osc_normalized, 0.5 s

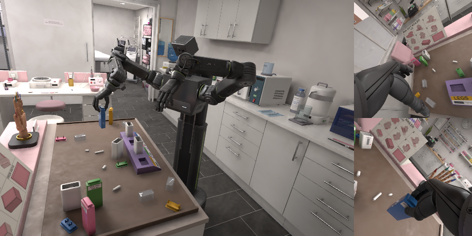R 547 -206 1060, 1 0 -100, 96 -29 1, 18, tips 13 24 104, 17 55 106, 3 54 105, -10 53 102, -23 50 92. L 533 199 1184, 0 0 -100, -100 0 0, 81, tips 13 10 103, 18 -89 104, 3 -90 105, -11 -90 102, -24 -88 86. Base. Camera 1205 694 1452, -79 -50 -35, -57 82 10

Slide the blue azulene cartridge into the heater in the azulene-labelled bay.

[-0.604, 0.269, 0.047, 0.006, 0.005, -0.194, 0.92, 0.000, 0.000, 0.000, 0.000, 0.000, 0.000, 0.000, 0.000, 0.000, 0.000, 0.000, 0.000, 0.000, 0.000, 0.000, 0.000, 0.002, 0.000, 0.000, 0.000, 0.000, -1.00, 0.000, 0.000, 0.000, 0.000, 0.000, 0.000, 0.000, 0.000, 0.000, 0.000, 0.000, 0.000, 0.000, 0.000, 0.000, 0.000, 0.000, 0.000]
